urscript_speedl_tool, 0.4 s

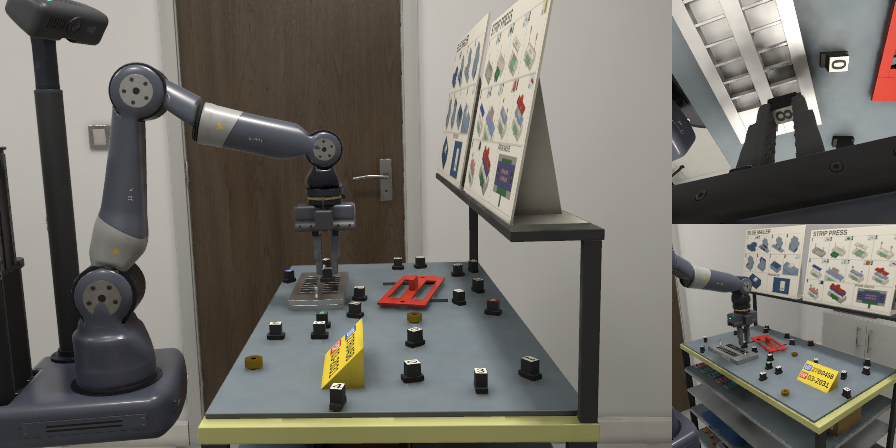R -26 264 1225, 0 100 -1, 100 0 -6, 18. Base. Camera 342, -1 15 99, 100 4 0

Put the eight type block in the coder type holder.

speedl(in_tool([0.000, 0.006, 0.058, 0.00, 0.00, 0.00]), a=5)
rq_move(233)
set_base([0.000, 0.000, 0.000])
